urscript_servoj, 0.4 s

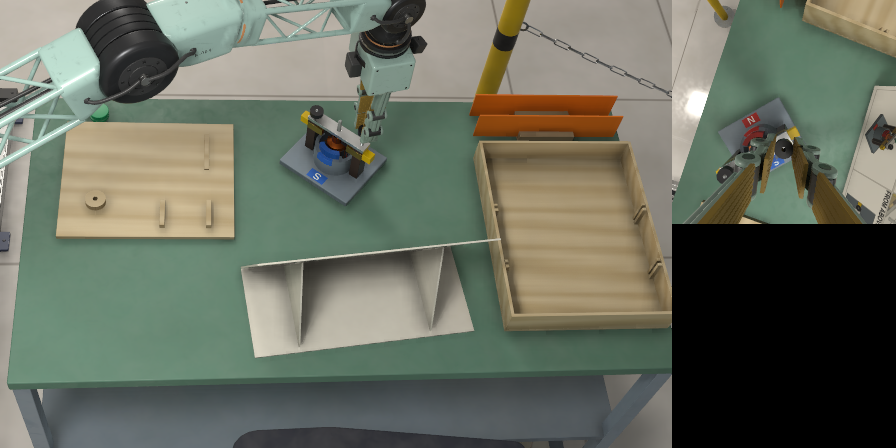R joints 3 67 38 0 74 -168, 1112 -57 171, 0 0 -100, -26 -96 0, 25. Torso joints 155. Base. Camera 249 -1007 1740, 37 42 -83, 84 -53 10
servoj([0.0522, 1.1767, 0.6640, -0.0006, 1.2991, -2.9275])
rq_move(219)
set_torso([0.155])
set_base([0.000, 0.000, 0.0000])

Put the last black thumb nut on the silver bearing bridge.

servoj([0.0523, 1.1831, 0.6777, -0.0003, 1.2787, -2.9361])
rq_move(234)
